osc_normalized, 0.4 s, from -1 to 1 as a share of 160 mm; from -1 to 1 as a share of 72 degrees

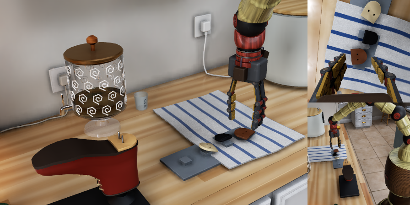R 605 -393 74, 0 -1 -100, 97 26 0, 66. Camera -60 331 589, 76 -48 -43, -55 -83 -5

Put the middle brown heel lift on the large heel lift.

[0.002, -0.001, -0.110, 0.000, 0.000, 0.007, -0.01]
